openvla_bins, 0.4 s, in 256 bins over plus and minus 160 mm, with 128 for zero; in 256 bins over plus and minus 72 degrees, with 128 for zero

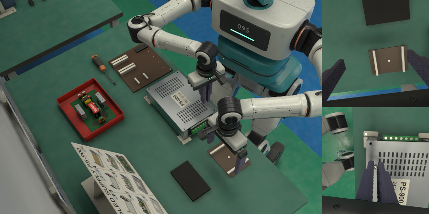R 172 -32 1431, 7 57 82, -88 42 -21, 8. L 209 158 1220, 8 58 81, -56 -65 51, 128. Base. Camera 1267, -8 -58 -81

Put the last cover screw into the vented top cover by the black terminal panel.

152 143 116 127 121 118 1 128 128 128 128 128 128 255 128 128 128
